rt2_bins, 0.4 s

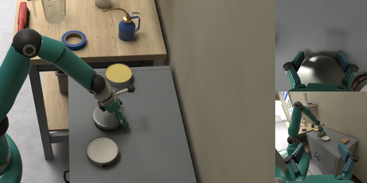R 381 -56 289, -12 99 -9, 99 12 -2, 96. L 321 598 17, 27 37 -89, 81 -59 0, 96. Camera 961 -238 1349, -38 55 -75, 78 62 6

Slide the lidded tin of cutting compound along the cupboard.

0 128 128 128 128 128 128 0 114 108 128 125 129 121 0
